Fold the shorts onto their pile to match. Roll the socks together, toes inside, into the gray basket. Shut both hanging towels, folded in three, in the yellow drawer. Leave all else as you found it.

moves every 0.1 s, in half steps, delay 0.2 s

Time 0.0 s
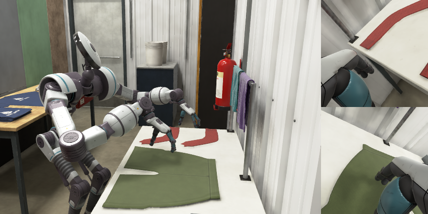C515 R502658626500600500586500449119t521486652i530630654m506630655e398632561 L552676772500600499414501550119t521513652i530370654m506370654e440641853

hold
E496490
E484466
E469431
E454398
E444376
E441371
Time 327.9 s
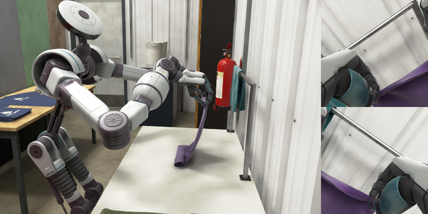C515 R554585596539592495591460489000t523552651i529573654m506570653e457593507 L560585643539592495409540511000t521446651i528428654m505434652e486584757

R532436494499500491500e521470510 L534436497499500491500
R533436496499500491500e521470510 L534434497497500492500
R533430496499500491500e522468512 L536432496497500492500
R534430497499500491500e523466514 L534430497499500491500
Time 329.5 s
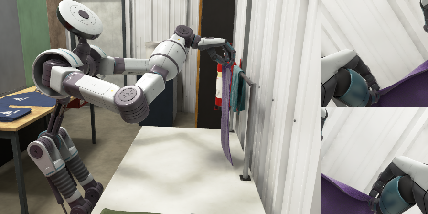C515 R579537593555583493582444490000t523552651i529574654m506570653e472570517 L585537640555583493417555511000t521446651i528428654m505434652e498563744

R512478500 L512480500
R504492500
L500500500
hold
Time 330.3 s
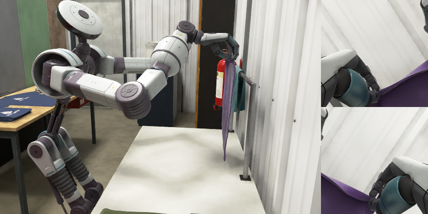C515 R582532592557582493581442490000t523552651i529574654m506570653e474566518 L588532640557582493419557510000t521446651i528428654m505434652e500560741

hold
hold
hold
hold
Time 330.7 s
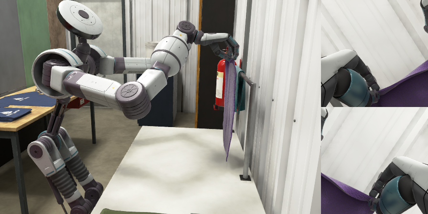C515 R582532592557582493581442490000t523552651i529574654m506570653e474566518 L588532640557582493419557510000t521446651i528428654m505434652e500560741

hold
hold
hold
hold
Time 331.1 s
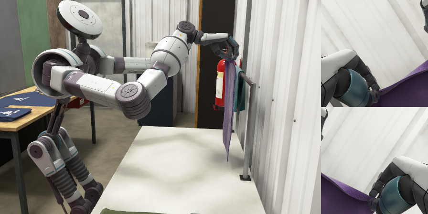C515 R582532592557582493581442490000t523552651i529574654m506570653e474566518 L588532640557582493419557510000t521446651i528428654m505434652e500560741

hold
hold
hold
hold
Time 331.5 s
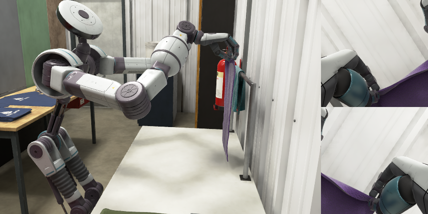C515 R582532592557582493581442490000t523552651i529574654m506570653e474566518 L588532640557582493419557510000t521446651i528428654m505434652e500560741

hold
hold
hold
hold
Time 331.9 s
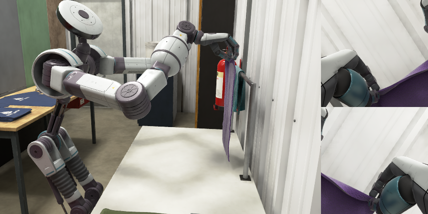C515 R582532592557582493581442490000t523552651i529574654m506570653e474566518 L588532640557582493419557510000t521446651i528428654m505434652e500560741

hold
hold
hold
hold
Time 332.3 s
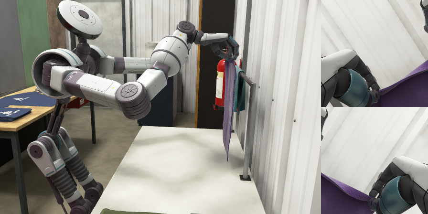C515 R582532592557582493581442490000t523552651i529574654m506570653e474566518 L588532640557582493419557510000t521446651i528428654m505434652e500560741

hold
hold
hold
hold
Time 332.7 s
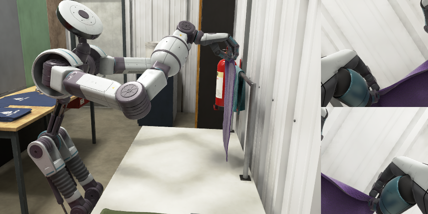C515 R582532592557582493581442490000t523552651i529574654m506570653e474566518 L588532640557582493419557510000t521446651i528428654m505434652e500560741

hold
hold
hold
hold
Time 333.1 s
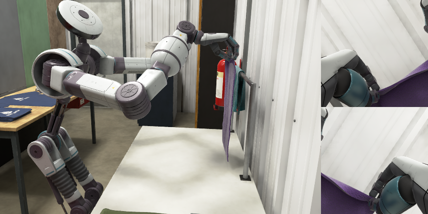C515 R582532592557582493581442490000t523552651i529574654m506570653e474566518 L588532640557582493419557510000t521446651i528428654m505434652e500560741

hold
R502500499 L503500501
R513504499 L513504499
R527508497 L527508497
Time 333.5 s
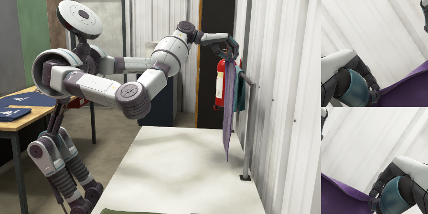C515 R582532592557582493581442490000t523552651i529574654m506570653e474566518 L588532640557582493419557510000t521446651i528428654m505434652e500560741

R530512495 L531512497
R527512494 L527512497
R519512497 L518512498
R513512499 L512512500
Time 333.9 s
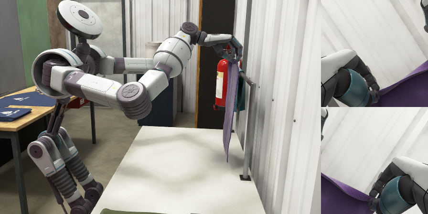C515 R587534592557582493581443490000t523552651i529574654m506570653e475567519 L593534639556582493418557510000t521446651i528428654m505434652e500561740

R506512501 L507514500
R503514501 L504516502e497504507
R497516499501500502500e496504493 L498518501
R493518500e495502492 L492518503501500502500
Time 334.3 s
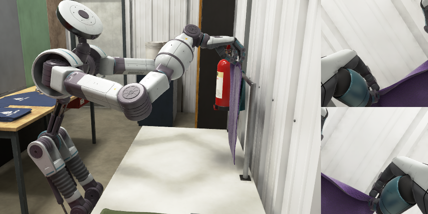C515 R589537592557582493581442490000t523552651i529574654m506570653e475568520 L596536639557582493419557510000t521446651i528428654m505434652e501562739

R479518501500500504500 L479518501500500504500
R469522503500500504500 L469520503
R460522504500500504500 L460522504500500504500
R456524505500500504500 L457524506500500504500
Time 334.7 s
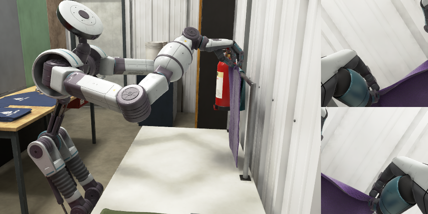C515 R587540592555583494582444490000t523552651i529574654m506570653e474570519 L593540639555583493418556511000t521446651i528428654m505434652e500563741

R454524506502500506500 L454524506502500506500
R453526504500502507500 L452528507501500509500e489504519
R451526505501502509500 L448526505501500509500e490502518
R447526506501500509500 L447524506501498509500e490502518
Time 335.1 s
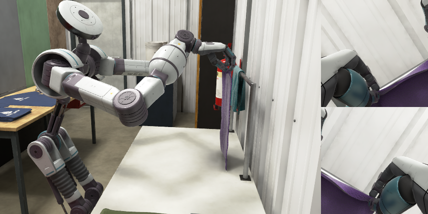C515 R578545593553585494584447490000t523552651i529574654m506570653e471573516 L584545640553585493416553511000t521446651i528428654m505434652e498567744

R443530508501500509500 L445530507501500509500
R443528508501500509500 L445528507501500509500
R443536508500500512500e486508485 L443536508502500511500
R445542507500500512500 L443540508503500512500
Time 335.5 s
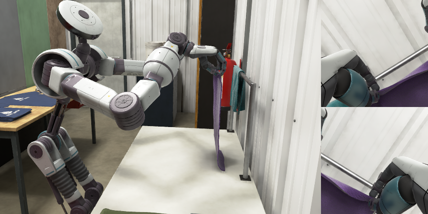C515 R567551594549587495586451489000t523552651i529573654m506570653e469576513 L573551642548587493413549511000t521446651i528428654m505434652e495568748

R445544507501500513500 L444544505503500512500
R445548507501500513500 L444548505501500513500
R445548507501500513500 L445550507501500513500e487512518
R448548505500500512500 L448546507502500511500m501506498
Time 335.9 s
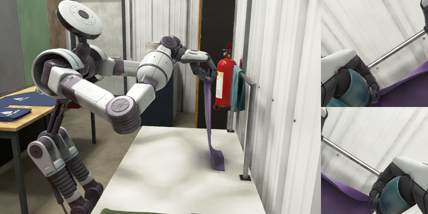C515 R555560596542591495590458489000t523552651i529573654m506570653e465579510 L561560643542591495410542511000t521446651i528428654m505434652e493571752

R467532504 L466530505503500508500
R487512501 L487512501
Li501522491
hold
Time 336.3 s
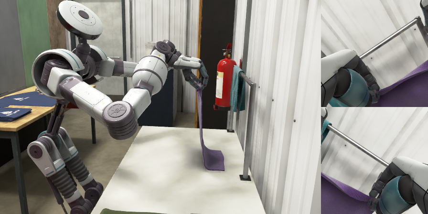C515 R546567597537593496592463489000t523552651i529573654m506570653e462584509 L552567645536593495408537512000t521446651i528428654m505434652e490574755

hold
R479520504502500506500e494502494 L478520502500500504500t504474488
R458542505502500511500 L457542504501500509500
R445558507500500512500 L445556507501500513500
